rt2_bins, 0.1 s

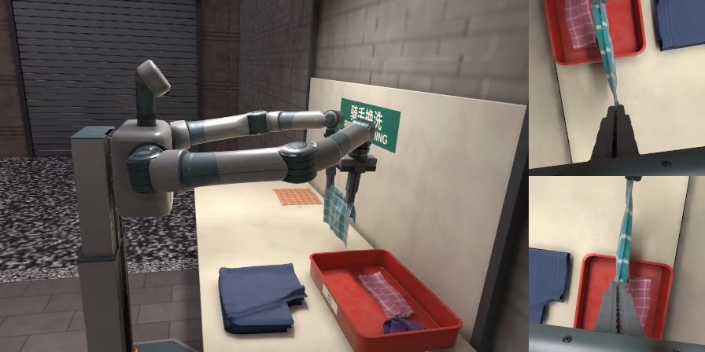R 758 -151 320, -1 13 -99, 100 -1 -1, 3. L 760 41 320, -1 -12 -99, -100 1 0, 3. Base. Camera 180 -1308 775, 21 93 -29, 98 -21 4

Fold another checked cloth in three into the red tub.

0 128 128 128 128 128 128 252 128 128 128 128 128 128 247 128 109 128
